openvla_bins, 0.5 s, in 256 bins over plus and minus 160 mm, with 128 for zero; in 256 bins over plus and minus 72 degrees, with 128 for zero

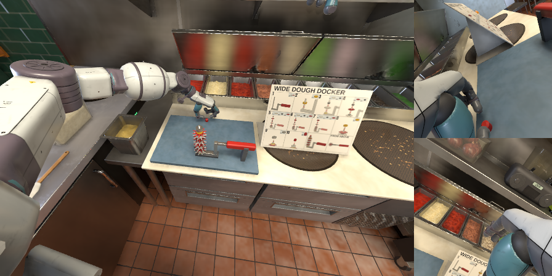R 272 -324 350, 0 67 74, 25 -71 65, 119, tips 21 -14 152, 30 130 154, 6 130 155. L 1 -117 863, 7 67 74, -99 12 -1, 16, tips 25 -33 133, 26 -83 135, 9 -55 93. Base. Head 14 48. Camera 1503, 0 -67 -74

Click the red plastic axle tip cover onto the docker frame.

128 128 128 128 128 128 255 128 128 128 128 128 128 128 128 128 129 139 141 128 128 128 15 127 124 128 129 135 128 128 128 128 128 128 128 128 128
